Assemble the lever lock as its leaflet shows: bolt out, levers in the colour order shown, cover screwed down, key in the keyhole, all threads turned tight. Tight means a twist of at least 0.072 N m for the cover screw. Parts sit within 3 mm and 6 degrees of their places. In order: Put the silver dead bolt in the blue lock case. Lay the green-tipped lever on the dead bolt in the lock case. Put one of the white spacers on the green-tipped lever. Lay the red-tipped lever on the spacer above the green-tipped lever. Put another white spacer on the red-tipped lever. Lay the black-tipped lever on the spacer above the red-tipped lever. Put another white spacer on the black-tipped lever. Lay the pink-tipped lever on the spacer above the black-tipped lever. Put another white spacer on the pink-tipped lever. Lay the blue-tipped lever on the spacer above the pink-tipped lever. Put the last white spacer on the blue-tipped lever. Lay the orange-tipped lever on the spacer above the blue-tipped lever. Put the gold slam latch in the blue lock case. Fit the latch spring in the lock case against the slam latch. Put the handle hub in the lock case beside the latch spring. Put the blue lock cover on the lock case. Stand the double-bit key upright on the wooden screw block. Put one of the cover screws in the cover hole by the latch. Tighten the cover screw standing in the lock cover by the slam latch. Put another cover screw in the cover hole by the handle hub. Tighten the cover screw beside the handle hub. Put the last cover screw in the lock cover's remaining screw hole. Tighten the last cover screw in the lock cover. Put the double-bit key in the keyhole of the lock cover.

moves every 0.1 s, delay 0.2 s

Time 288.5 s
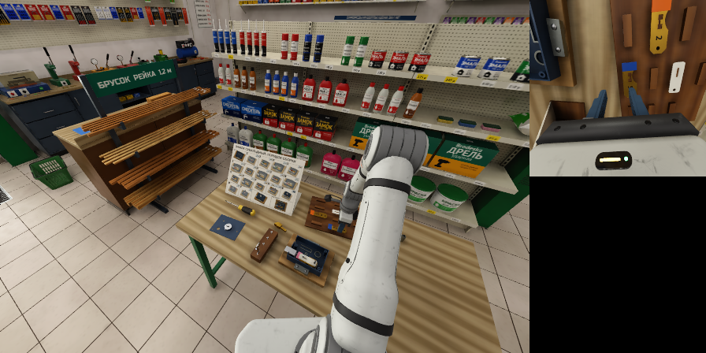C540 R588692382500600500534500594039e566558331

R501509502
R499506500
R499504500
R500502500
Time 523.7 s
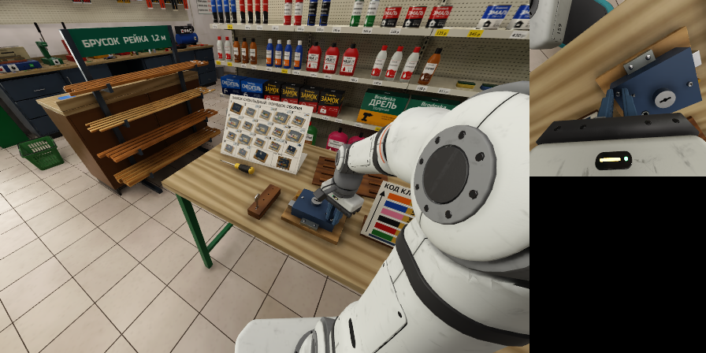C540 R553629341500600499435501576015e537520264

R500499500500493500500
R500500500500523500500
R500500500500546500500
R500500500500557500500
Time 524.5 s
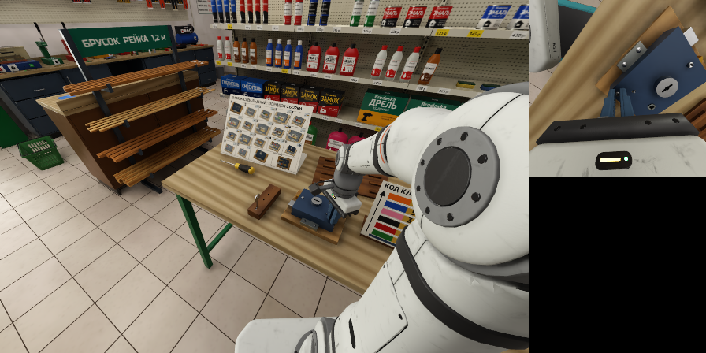C540 R553628341500600500478500598008e537520264

R501500499500560500500
R501500499500560500500
R500500499500560500500
R500500499499560500500
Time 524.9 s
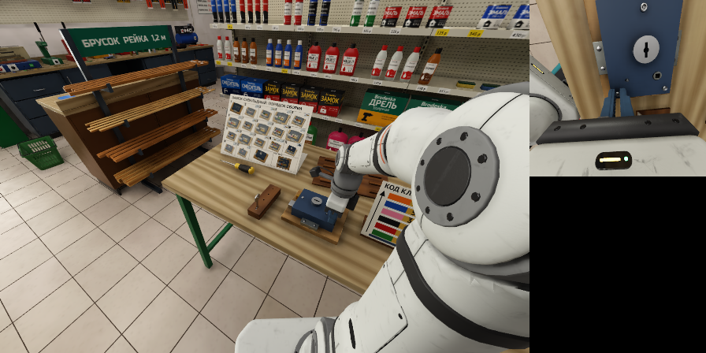C540 R553629341500600500563500578008e537520264

R500500499499559500500
R500500499500559501500
R500500499500560501500
R500500499500560500500
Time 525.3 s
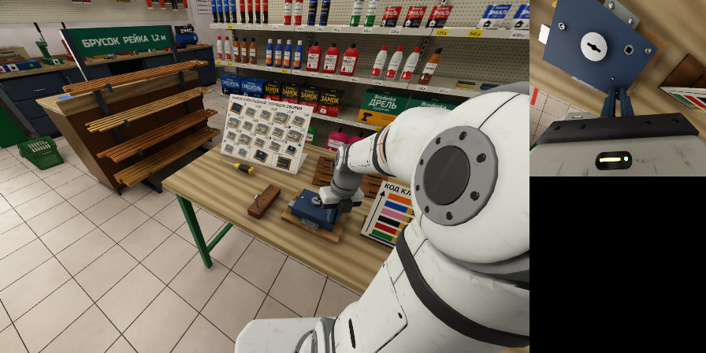C540 R553629341500600499600500501008e537520264

R500500499499560500500
R500500499500560500500
R500500499500560500500
R499500499500560501500
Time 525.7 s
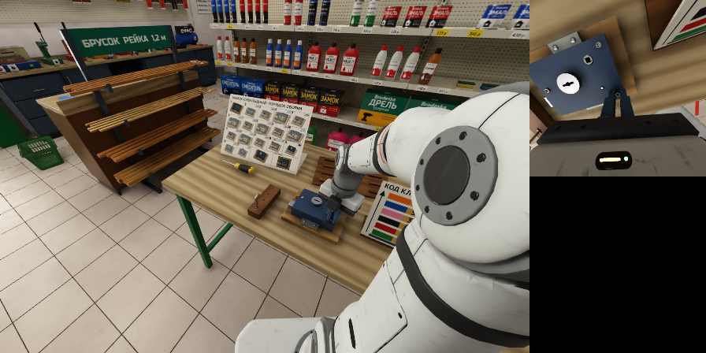C540 R553629341500600499563499422008e537520264

R499500499500560501500
R499500499500560500500
R499500500500560500500
R499500500500560500500
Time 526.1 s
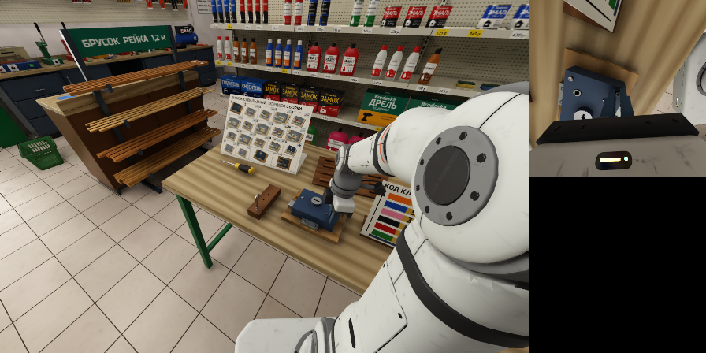C540 R553629341500600499479499402008e537520264

R499500500500559500500
R500500500500559501500
R500500500501556501500
R500500500500536500500
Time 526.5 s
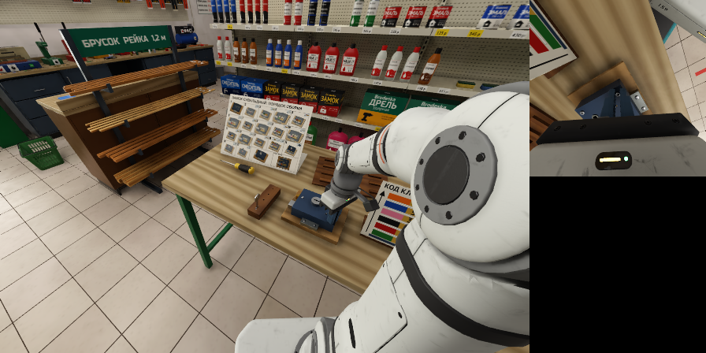C540 R553629341500600499411500455008e537520264

hold
hold
hold
R500500500500499500510
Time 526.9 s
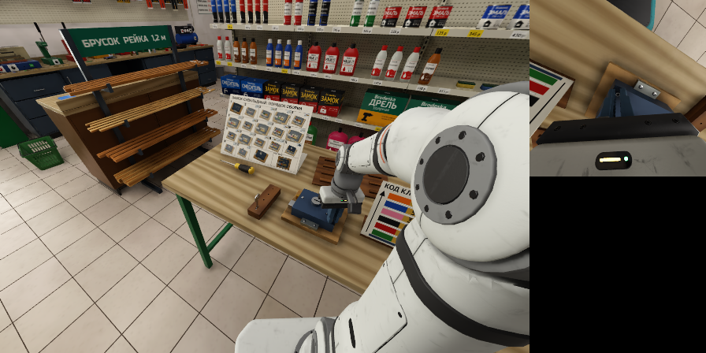C540 R553629341499600499400499496008e537520264

R500500500500494500507
R500500500500475500500
R500500500500454500500
R500500500500444500500
R500500500500441500500
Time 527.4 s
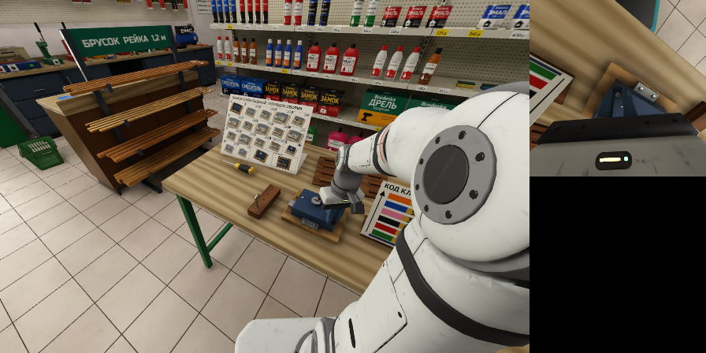C540 R553629341500600499402499480015e537520264

R500500500500440500500
R500500500500440500500
R500499500500440500500
R500499500500440500500
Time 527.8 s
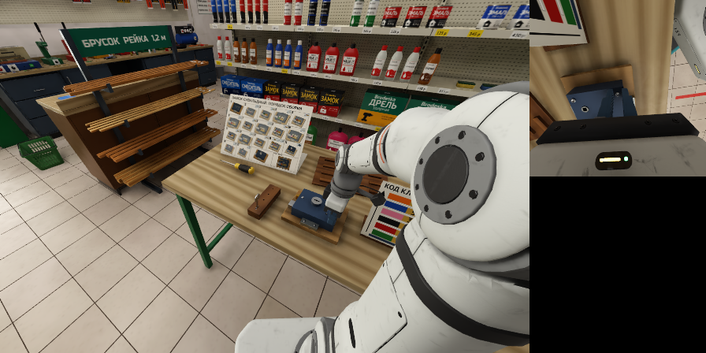C540 R553629341500600499452499412015e537520264

R500500500500440500500
R500500500500441500500
R500500500500441500500
R500500500500440500500
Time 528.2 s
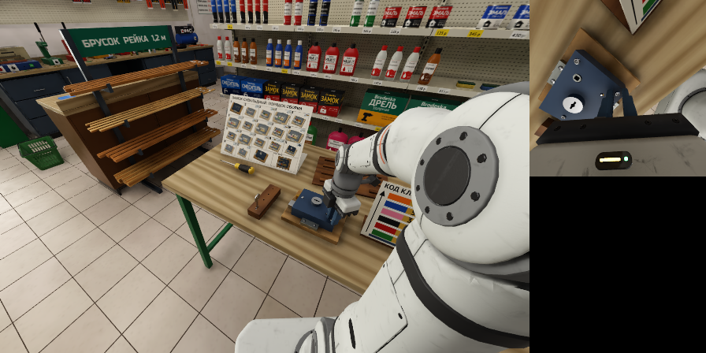C540 R553629341500600499538499408015e537520264

R500500500500440500500
R500500500499440500500
R500500500499440500500
R500500500500440500500
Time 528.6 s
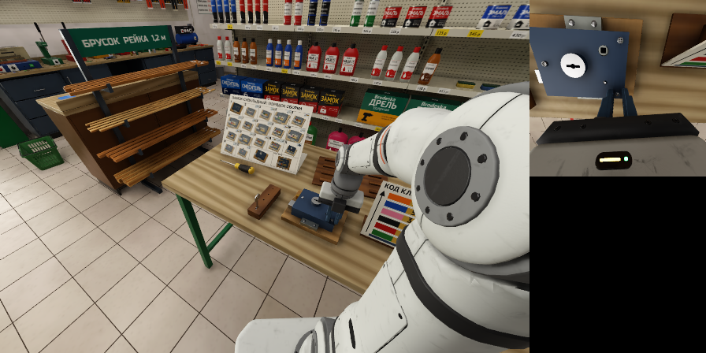C540 R553629341500600500596500471015e537520264

R500500500501440500500
R500500500500440500500
R500500500500441500500
R500500500500441500500
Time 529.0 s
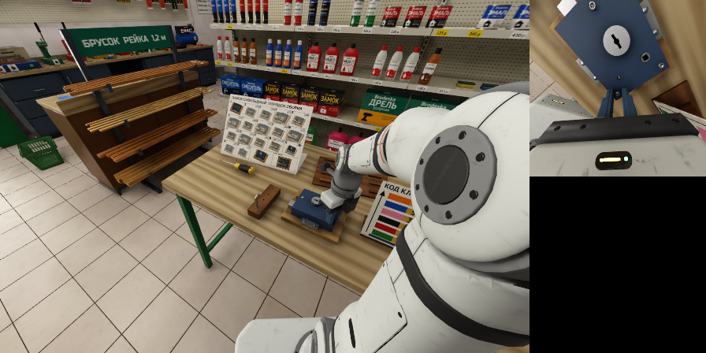C540 R553629341499600499582501557015e537520264

R500499499500440500500
R500499500500440500500
R500500500501440500500
R500500500501440500500
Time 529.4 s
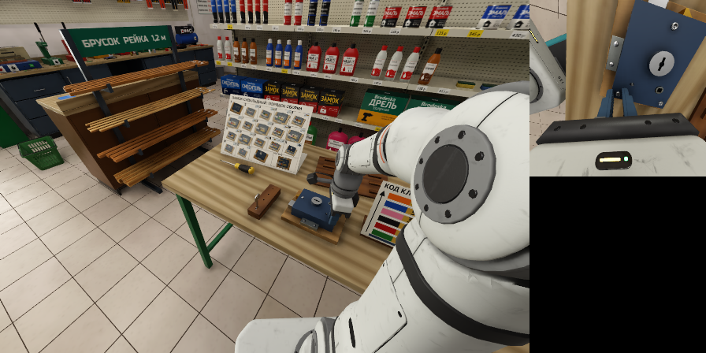C540 R553629341499600499508501600015e537520265

R500500500500440500500
R500500500500445500485
R500500500500466500500
R500499500500493500500
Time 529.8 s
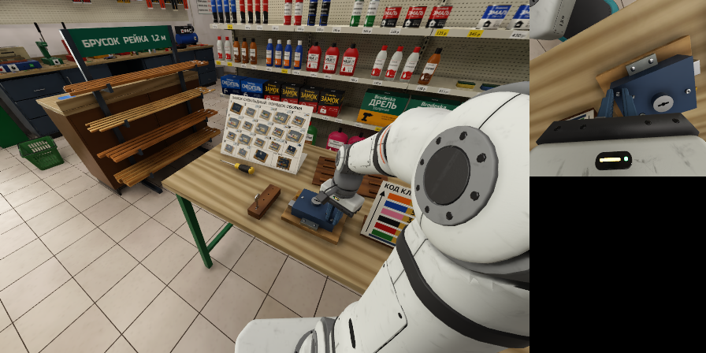C540 R553629341499600499427500568015e537520264

R500499500500523500500
R500499500500546500500
R500499500500557500500
R500499500500559500500
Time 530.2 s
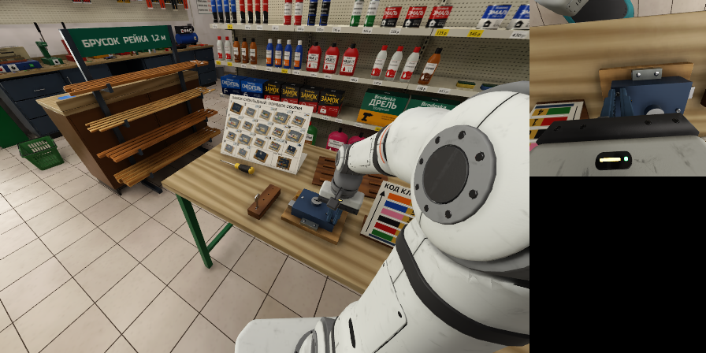C540 R553629341499600499417500556008e537520264

R500499500500560500500
R500499500500560500500
R500499500500560500500
R500499499500560500500
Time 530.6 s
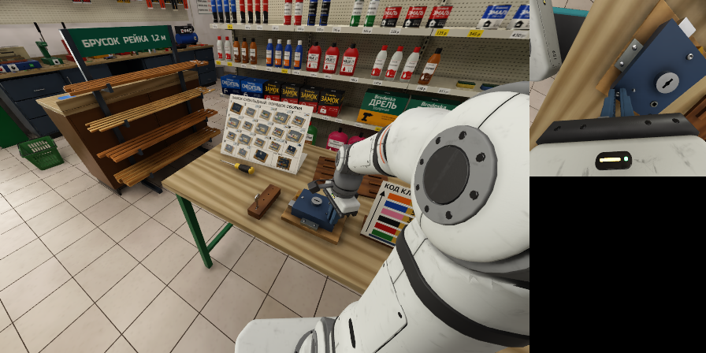C540 R553629341499600499490501599008e537520264

R500499499500559500500
R500499499499559500500
R500499499499560500500
R500499499500560500500
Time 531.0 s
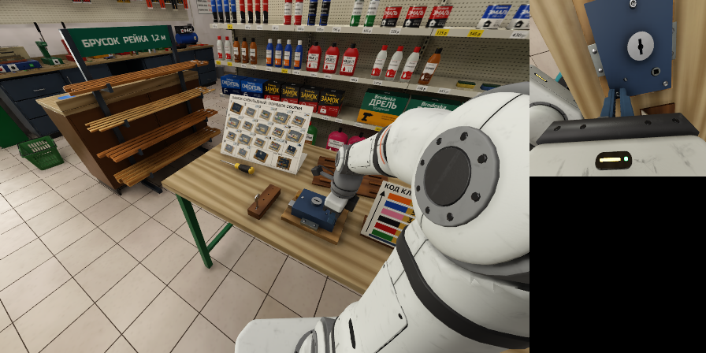C540 R553629341500600500571500571008e537520264

R500499499500560500500
R500499499500560501500
R500499499500560501500
R500499499500560500500
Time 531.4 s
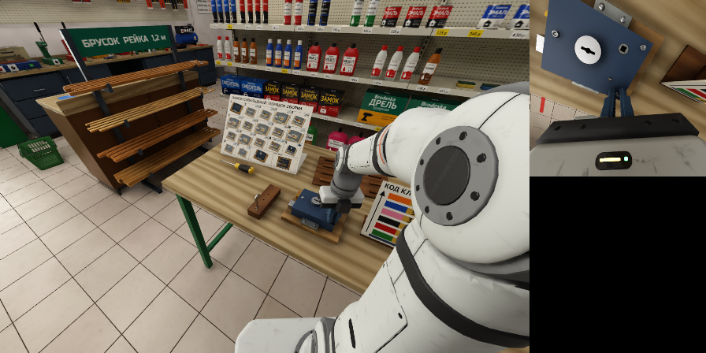C540 R553629341500600499599500489008e537520264

R500499499500560500500
R500499499500560500500
R500499499500560501500
R500499499500559501500
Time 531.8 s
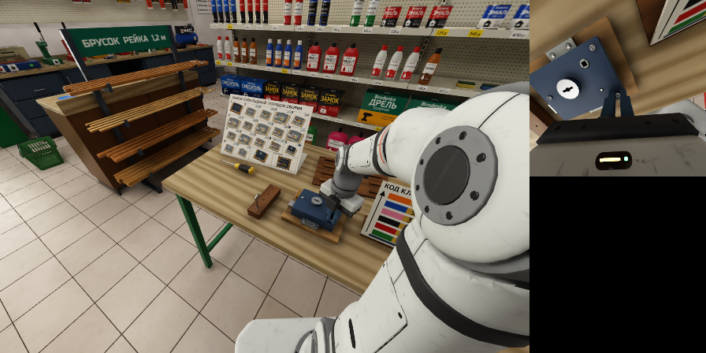C540 R553629341500600500554500416008e537520264

R500499499500559500500
R500499500500560500500
R500499500500560500500
R500499500500560500500
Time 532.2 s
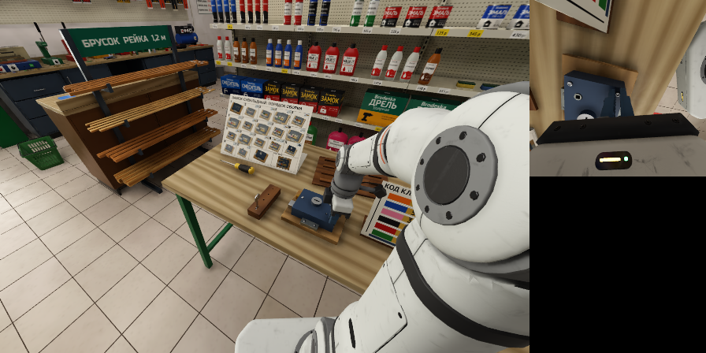C540 R553629341500600500469499405008e537520264

R500499500500560500500
R500499500500556500500
R500499500500535500500
R500499500500513500500
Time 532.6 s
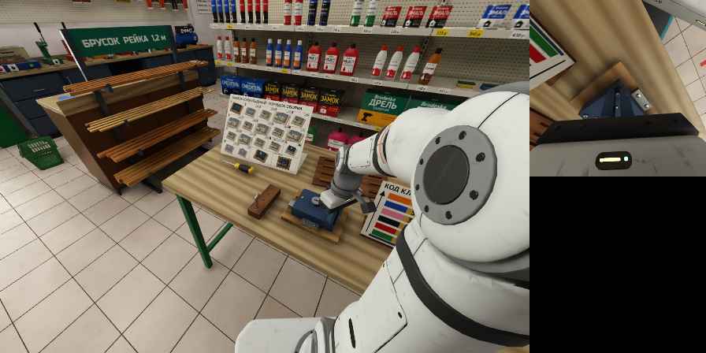C540 R553629341500600499406500465008e537520264

hold
hold
hold
hold
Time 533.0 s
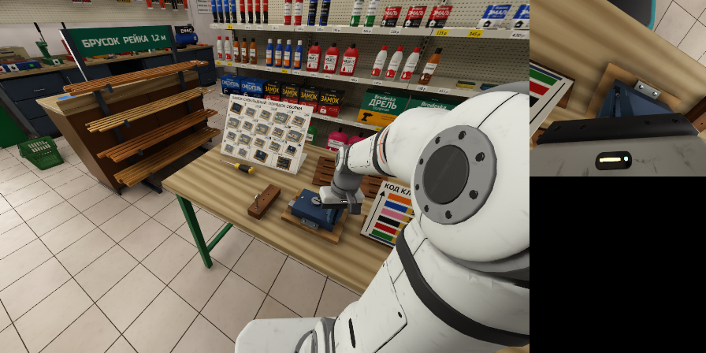C540 R553629341500600499400500496008e537520264

hold
R500498500
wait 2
R500498500500499500510
R500498500500494500507
R500498500500474500500
R500499500500454500500
R500500500500444500500
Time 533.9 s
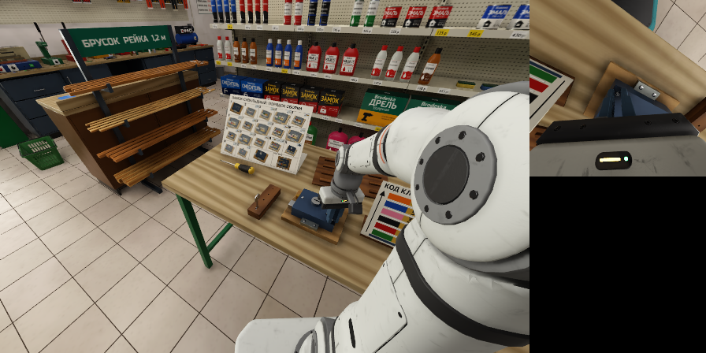C540 R553629341500600499401500488016e537521264

R500500500500441500500
R500500499500440500500
R500500499500440500500
R500500500500440500500
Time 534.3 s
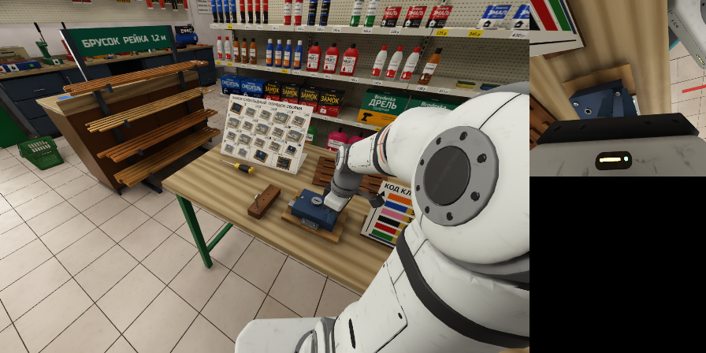C540 R553628341500600499442499418015e537520264

R500500500500441500500
R500500500500441500500
R500500500500440500500
R500500500500440500500
